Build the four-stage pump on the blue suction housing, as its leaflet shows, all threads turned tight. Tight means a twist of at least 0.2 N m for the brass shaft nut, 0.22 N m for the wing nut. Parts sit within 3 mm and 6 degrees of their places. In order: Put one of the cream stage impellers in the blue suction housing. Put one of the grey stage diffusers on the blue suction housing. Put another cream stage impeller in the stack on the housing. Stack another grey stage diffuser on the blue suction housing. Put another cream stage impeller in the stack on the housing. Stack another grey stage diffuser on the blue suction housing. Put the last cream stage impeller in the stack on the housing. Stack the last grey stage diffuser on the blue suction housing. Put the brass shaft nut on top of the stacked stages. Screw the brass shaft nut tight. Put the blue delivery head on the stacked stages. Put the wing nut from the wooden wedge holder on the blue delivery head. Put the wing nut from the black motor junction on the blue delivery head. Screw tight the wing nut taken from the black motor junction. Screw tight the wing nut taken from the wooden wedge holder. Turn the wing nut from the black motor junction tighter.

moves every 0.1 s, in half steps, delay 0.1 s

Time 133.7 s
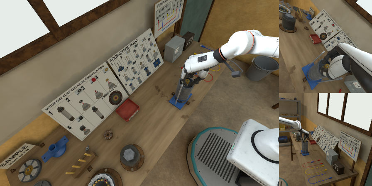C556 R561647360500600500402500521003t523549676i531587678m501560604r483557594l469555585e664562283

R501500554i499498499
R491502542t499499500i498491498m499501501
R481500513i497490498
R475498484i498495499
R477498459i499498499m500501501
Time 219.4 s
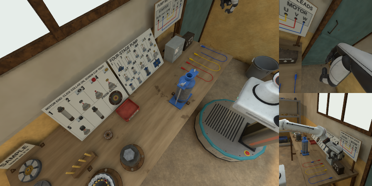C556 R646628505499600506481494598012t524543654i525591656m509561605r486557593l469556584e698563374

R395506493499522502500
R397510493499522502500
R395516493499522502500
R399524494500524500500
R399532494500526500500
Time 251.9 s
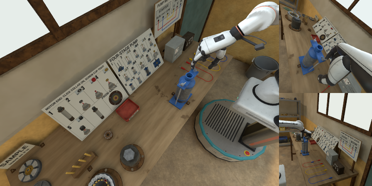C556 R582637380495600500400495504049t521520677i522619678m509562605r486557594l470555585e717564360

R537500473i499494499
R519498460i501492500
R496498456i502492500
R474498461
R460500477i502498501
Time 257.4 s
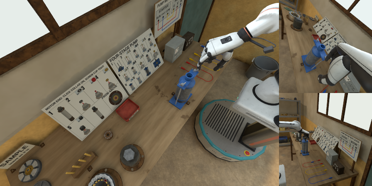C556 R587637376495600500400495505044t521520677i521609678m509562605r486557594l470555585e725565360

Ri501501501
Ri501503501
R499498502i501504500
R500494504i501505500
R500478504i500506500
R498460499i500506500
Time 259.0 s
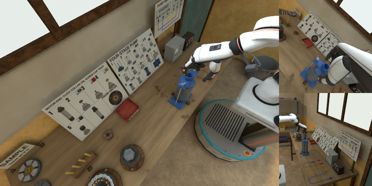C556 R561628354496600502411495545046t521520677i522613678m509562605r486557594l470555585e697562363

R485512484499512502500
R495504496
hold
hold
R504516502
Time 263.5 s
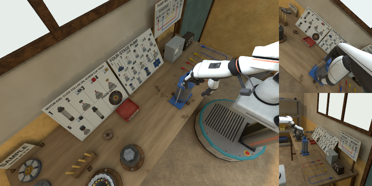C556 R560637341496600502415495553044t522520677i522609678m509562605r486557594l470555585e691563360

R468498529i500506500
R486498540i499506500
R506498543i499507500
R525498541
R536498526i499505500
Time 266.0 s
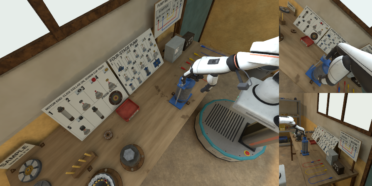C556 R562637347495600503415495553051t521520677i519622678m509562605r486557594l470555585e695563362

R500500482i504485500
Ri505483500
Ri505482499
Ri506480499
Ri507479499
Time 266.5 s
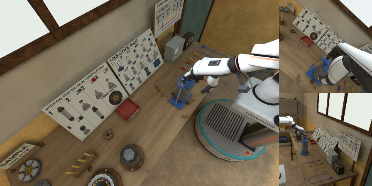C556 R562637346495600504416494555050t521520677i518621678m509562605r486557594l470555585e693563361

R502500486i507478499
Ri507477499
Ri508476499
Ri508475498
Ri508475498
Ri508475498
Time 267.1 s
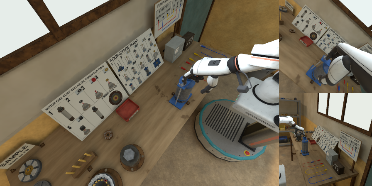C556 R562637346495600504417494555049t521520677i519618678m509562605r486557594l470555585e693563361

Ri507480498
Ri501502501
R502498510i496516502
R500498522i495518502
R500498520i496513501
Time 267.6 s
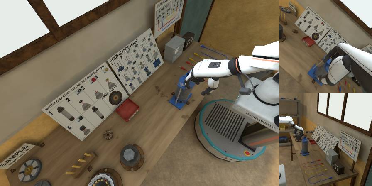C556 R562637344496600503415495553040t522520677i525600677m509562605r486557594l470555585e693563361

R498500508i497514501
R496500498i497517501
R494500493i497519501
R493498492i497521501
R491498491i498523500
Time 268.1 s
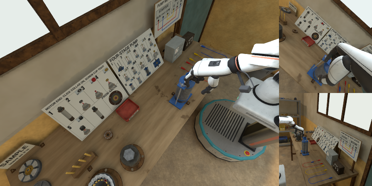C556 R562637344496600503415495553041t522520677i522602677m509562605r486557594l470555585e694563361

R489498490i499524500
R486498491i500525500
R486498496i501525500
Ri501526500
Ri502526500
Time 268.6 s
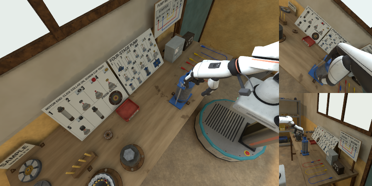C556 R562637342496600503416496554043t522520677i520607677m509562605r486557594l470555585e692563361

Ri502527499
Ri503528499
hold
Ri503528499
Ri502529498
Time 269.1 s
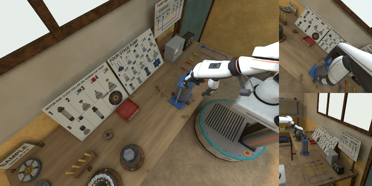C556 R562637342496600503416496554044t521520677i521609678m509562605r486557594l470555585e692563360

hold
Ri502530498
Ri502530498
Ri502530498
Ri502531498
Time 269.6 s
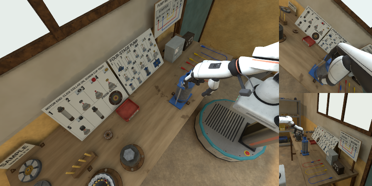C556 R562637342496600502416496554045t521520677i522611678m509562605r486557594l470555585e692563360

Ri500519497
R493494506501498503500t501504493i500499487
R498490508t501510485i501491479
R500478509501498503500t501509482i501489483
R501476507502494501500t499503491i502487491
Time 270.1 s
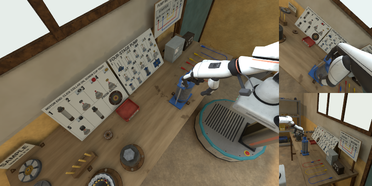C556 R561636342495600503416495553038t522526670i522608665m509562605r486557594l470555585e693563361

R494478508500488500500t501504492i502489498
R486488511500482500500t502509495i501494499
R482496514500478500500t502511495i500496500
R482500516499476497500t500500501i500499500
R479502517499474497500t499498501i501495499m500500499r500500499l500500499
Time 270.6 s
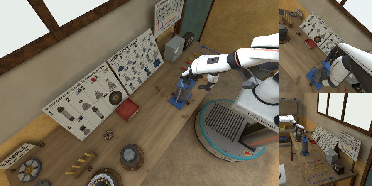C556 R558633345496600503409495542018t524538655i524593656m509562605r486557594l470555585e693563362

R477504516500472500500t500501500i500499500m500500501r500500501l500501500
R479502517500472500500t500503498i500499500r499500500
R478502518498474499500t501508497i500496499m500500498r500500498l500501498
R478502518498474499500t501501499i500501500m500501500r499500500l500499500
R479504517498474499500t501502500m500500501r500500501
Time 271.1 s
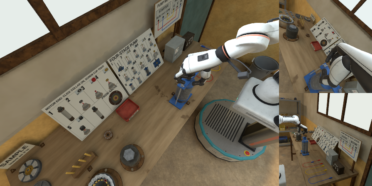C556 R552634349498600502402498517015t524540654i525590656m509562605r486557593l470556584e689563362

R480506515498476499500t500500501m500500502l501499501
R482514516499478502500
R486520511499482502500
R492524507498488499500
R496526505498494499500
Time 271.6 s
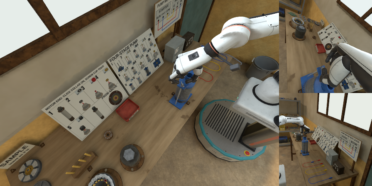C556 R546637352499600501400499495014t524542655i525592656m509562606r486557594l470555584e684564363

R501526503
R502518501
R502510501
Rt500504501i500496500
Ri500495500
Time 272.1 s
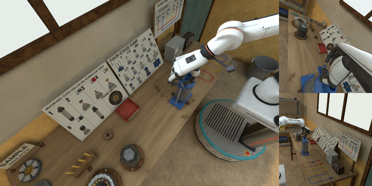C556 R546641353499600500400499492013t524542653i525592656m509562606r486557594l470555584e682565363

Rt500504502
Ri500495500
Rt500497501i500495500
Rt500497501i500495500
Ri500495500
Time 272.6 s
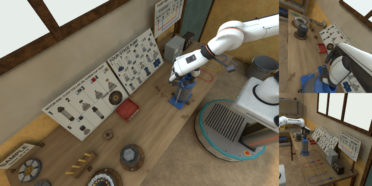C556 R546641353499600500400499493008t524544653i525585657m509562605r486557594l470555584e682565363

Ri500495500
Ri501495500
Ri501495500
Ri501494500
Rt500503502i500498499r500500499
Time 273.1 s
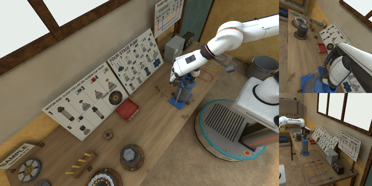C556 R546641353499600500400499493006t524543652i526578657m509562605r486557594l470555584e682565363

Rt501508501i501495497m500500497r500501497l500501498
Rt501512499i501492495m500499495r500500496l501500496
Rt502513497i502491495r500500496l501501496
Ri502492496m500500495r500500496l501501496
Rt502511497m500500495r500500496l501501496
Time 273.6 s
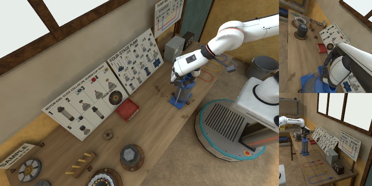C556 R546641353499600500400499493000t524547653i527573655m509561601r486557590l470556581e682565363

Rr500501496
Ri500492496m500500496r500501496l500501497
Rm500500496r500501496l500501497
hold
Rm500501497r499501497l500501497
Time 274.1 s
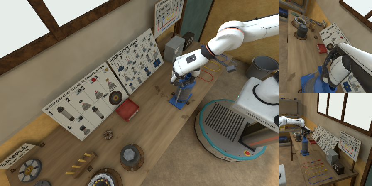C556 R546641353499600500400499492000t524547653i527573656m509561594r486558584l470558576e682565363

hold
hold
R500510500500514500500m500502498r500502499
R500510500500530500500
R500510500501536498500
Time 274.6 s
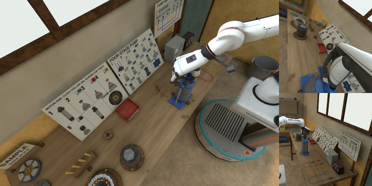C556 R546641353499600500400499496000t524547653i527573656m509563591r486559581l469559573e683564363

R500510500501536498500
R500510500500536500500
R501510498500536500500t503509498i501495497
R499510497501538498500m500500501
R497510496501536498500t504510497i501495497
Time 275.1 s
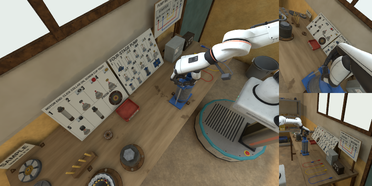C556 R547641353498600499404498529000t521547653i527570654m509564590r486560581l469559573e683564362

R497510496500536500500
R497510496500538500500t505511497
R497510496501538498500
R495510496501538498500i501493496m500500499r500501499l500501500
R495510496501536498500
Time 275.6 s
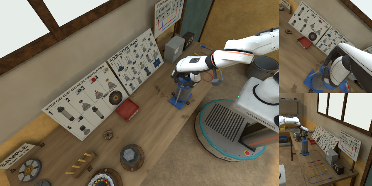C556 R547641353498600499420499559000t518547653i527572655m509564590r486560581l469559573e679566359

R495510496501536498500
R495510496501530498500
R494510495501516498500
hold
Rr499501499
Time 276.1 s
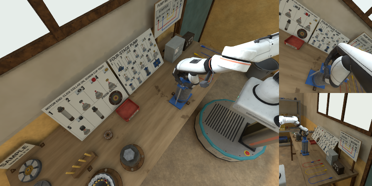C556 R547641353499600499438500578000t516547653i527572655m509564590r486561580l469560573e673568357

R500500500500500500500
hold
Rt509514496i502490495l501500500
hold
hold
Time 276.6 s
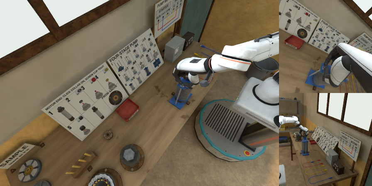C556 R548641353499600499437500578000t517548654i527572656m509564589r485561580l469560572e673567357

R500510496503486499500t509513495i502491494
R502518492503470499500t508507497i500499497m500500503r500498503l501498503
R504518491503464499500t506496501i498512500m499498510r501495507l502496506
R501516494503466499500t504491503i497518501m499500511r500497512l501497510
R500512496500476500500t505489504i497519502m500499510r500498509
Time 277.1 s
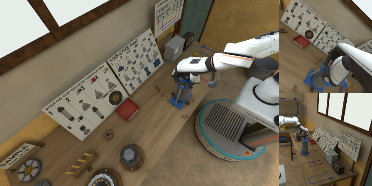C556 R548641353500600500422499563000t519552651i527577654m509562596r486558585l470556577e677566358

R502508496500486500500t506487505i498514502m500500507r500500506l500500505
R504504495t507487505i499503500r500500503l500500502
R503498493t507486506i500499500l500499502
R504488491t507486506m500500501
R503480493t505491504
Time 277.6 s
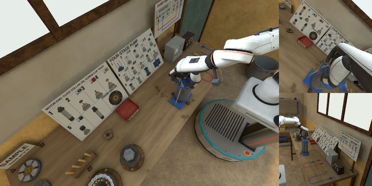C556 R548641353500600500416500555017t526539655i524593656m509562605r486557594l469555584e679565360

R504470502t498503499i500499500l501500500
R503470504500500500500t497506498
R502474501t497506498
R502482501
hold
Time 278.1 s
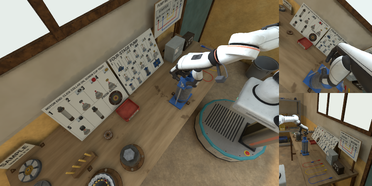C556 R548635352500600500417500555015t525541655i524592656m509562605r486557594l470555585e680565359

hold
hold
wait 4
R504506502500492500500
R505514503500482500500
R507520503500476500500
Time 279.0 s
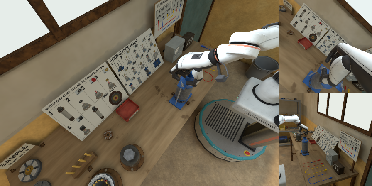C556 R548635352500600501415500553014t524542655i524592656m509562605r486557594l470555585e680565360

R505522503499476502500
R504526500497484501500
R504528502497492501500
R504518502
hold
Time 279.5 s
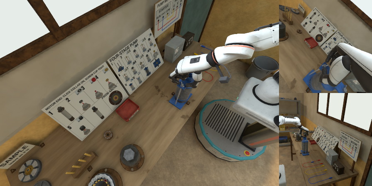C556 R548642353500600500408500538014t524542655i524592656m509562605r486557594l470555585e683564361

R503498499
Ri500497500
Rt500502500i501495500
Rt500503500
Rt500504500i501495500
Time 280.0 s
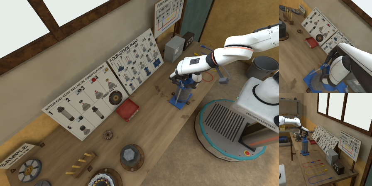C556 R549643353500600500407500538012t524542655i525590657m509562605r486557594l470555585e683564361

Ri500495500
Rt500503500i500495500
Rt500503500i500495500
Rt500504500i501495500
Rt500504500i500500499
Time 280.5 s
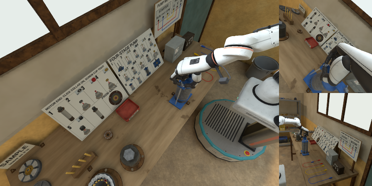C556 R549643353500600500407500538004t525547655i525583657m509562605r486557594l470555585e683564361

Rt500504500i500501499
Rt500501499i500496498
Rt500504497i501491497m500500497r500500497l500501497
Rt501508495i502487495m500499495r500500496l501500496
Rt501509495i502488494r500500496l501501496
R504498502t501510496i502488494m500500495r500500496l501501496
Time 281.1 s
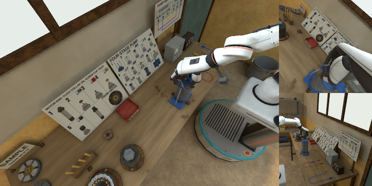C556 R548643353500600500407500538000t524550654i526581657m509562603r486557591l470556582e683564361

Rm500500495r500500496l501501496
Rr500501496
Rm500500496r500501496l500501497
Rm500500496r500501496l500501497
hold
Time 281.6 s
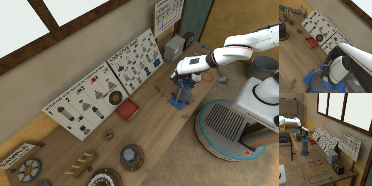C556 R548643353500600500407500538000t524551654i526581657m509562596r486558585l470557577e683564361

Rm500501496r500501497l500501497
hold
Rm500501497r499502498
R504498500500502500500
R504498500501514498500
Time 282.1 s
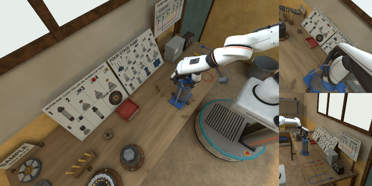C556 R548643353500600500407500538000t524551654i526581657m509563590r486559581l469559573e683564361

R504498500501528498500m500501499r500502498l500501499
R504498500500534500500
R506498501500536500500
R506498501500536500500
R506500501500536500500
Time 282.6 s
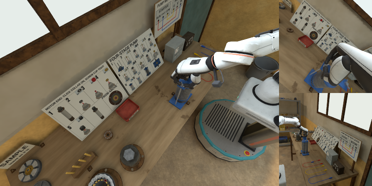C556 R549643352500600500419500558001t522550654i526581657m509564589r486561579l469560572e680565359

R506500501500536500500
R506500501501536498500
R507500499501536498500
R507500499500536500500t506511495
R507500499500536500500
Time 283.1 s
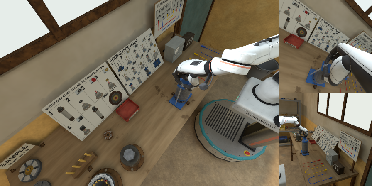C556 R549642352500600500441500581002t521550655i526581657m509564589r486561579l469560572e672568356

R507500499500536500500
R507500499501536498500
R507500499501538498500
R507500499500538500500
R507502499500536500500
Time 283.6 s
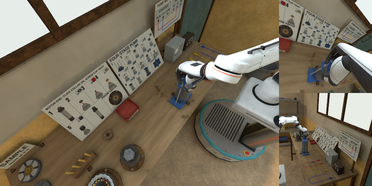C556 R549642352500600500471500596002t521550655i526581657m509564589r486561579l469560572e663572352

R507502499498538499500
R508500497498536499500
R508500497500528500500
R508502497501520498500t508513494i502488494
R510502498501516498500
